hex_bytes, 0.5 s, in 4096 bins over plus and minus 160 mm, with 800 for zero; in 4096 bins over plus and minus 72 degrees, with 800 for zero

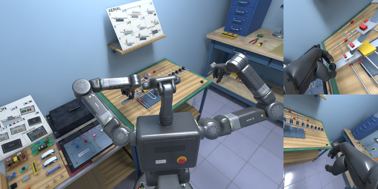R 425 614 818, 0 99 10, 4 -10 99, 28, tips 15 25 124, 24 68 125, 7 68 125, -10 40 66, -21 39 60. L -130 778 880, 0 100 0, 64 0 -77, 33, tips 15 -23 124, 24 -70 126, 6 -71 126, -10 -40 65, -21 -39 60. Base. Camera 1739, -4 66 75, 100 6 0

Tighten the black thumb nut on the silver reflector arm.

7F8806805800800800B5E8008008008008008008008008008008008008008008008068067FD7FB8072A3ED57FF799800801872801800877802800800800800800800800800800
